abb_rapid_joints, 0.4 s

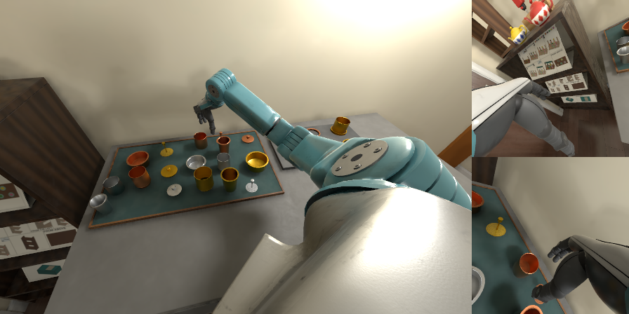R joints 43 44 -10 88 33 -81 22, 585 -459 909, -1 0 -100, 95 -31 0, 69, tips 15 5 124, 21 89 126, 4 88 125. L joints 117 61 -103 120 66 -70 64, 516 257 1015, 0 0 -100, -100 0 0, 96, tips 15 12 123, 21 -106 124, 4 -106 125. Torso joints 272. Base. Head -52 45. Camera 133 -64 1329, 44 -55 -71, -79 -62 0
T_ROB_R: MoveAbsJ [42.7,44.2,-9.7,87.9,33.1,-81.3,21.6], vmax, fine, tool0;
T_ROB_R: g_MoveTo 68.6;
T_ROB_R: Set_thumb [15.3,4.9,124.5];
T_ROB_R: Set_index [21.3,88.6,125.6];
T_ROB_R: Set_middle [3.8,88.5,125.3];
T_ROB_L: MoveAbsJ [116.7,61.4,-103.1,120.2,65.7,-69.6,64.3], vmax, fine, tool0;
T_ROB_L: g_MoveTo 96.0;
T_ROB_L: Set_thumb [15.2,12.0,123.1];
T_ROB_L: Set_index [21.2,-105.7,124.2];
T_ROB_L: Set_middle [4.1,-106.2,125.3];
Set_torso [271.6];
Set_base [0.0,0.0,0.0];
Set_head [-51.8,45.1];

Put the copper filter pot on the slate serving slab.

T_ROB_R: MoveAbsJ [45.5,39.8,-13.2,82.9,31.1,-77.5,19.9], vmax, fine, tool0;
T_ROB_R: g_MoveTo 69.0;
T_ROB_R: Set_thumb [15.4,5.0,124.5];
T_ROB_R: Set_index [21.3,88.4,125.5];
T_ROB_R: Set_middle [3.9,88.7,125.3];
T_ROB_L: MoveAbsJ [116.7,61.5,-103.1,120.2,65.7,-69.5,64.3], vmax, fine, tool0;
Set_head [-51.7,45.1];
